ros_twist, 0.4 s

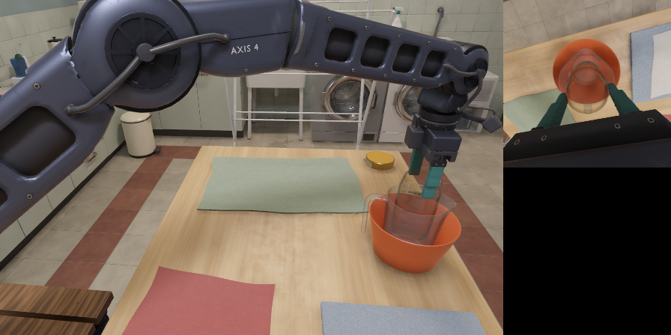R 935 440 193, 0 0 -100, 0 -100 0, 75. Camera 669 -157 560, -11 86 -50, 99 11 -3

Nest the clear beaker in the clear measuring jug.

twist: {linear: {x: 0.000, y: -0.001, z: -0.104}, angular: {x: 0.00, y: 0.00, z: 0.00}}
gripper: {position: 0.065}
